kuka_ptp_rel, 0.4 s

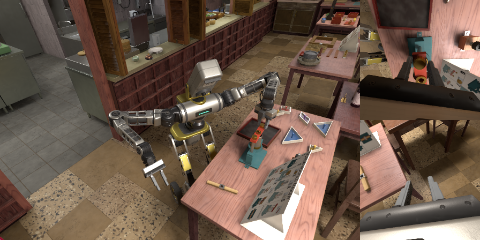R joints 71 113 -77 131 -101 33 17, 393 -402 114, 76 13 -64, 17 -99 0, 38. L joints 141 60 -115 115 -60 98 154, 349 257 218, 0 0 -100, 98 20 0, 36. Torso joints 299. Base. Camera 1043 -550 1009, -74 31 -60, 42 90 -6

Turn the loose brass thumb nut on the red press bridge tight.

R: PTP_REL {A1 -0.01, A2 -0.06, A3 0.02, A4 -0.02, A5 -0.05, A6 0.04, A7 0.05}
L: PTP_REL {A1 -0.10, A2 0.02, A3 0.05, A4 -0.03, A5 -0.05, A6 0.01, A7 -0.22}
L: GRIP(0.0)
